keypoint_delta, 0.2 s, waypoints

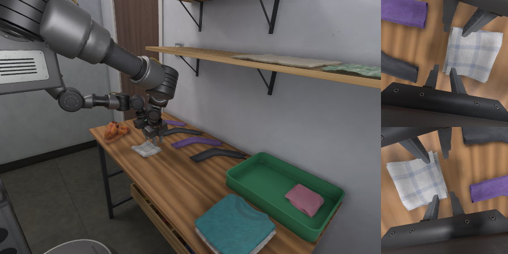R -149 534 958, 4 96 27, 73 -21 65, 27. L -208 536 1030, 27 96 0, -73 21 -65, 28. Base. Camera 585, 2 41 91, 100 -5 0

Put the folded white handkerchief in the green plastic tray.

R497487493506500506506496506 L493487497508501507507497506 B500500500
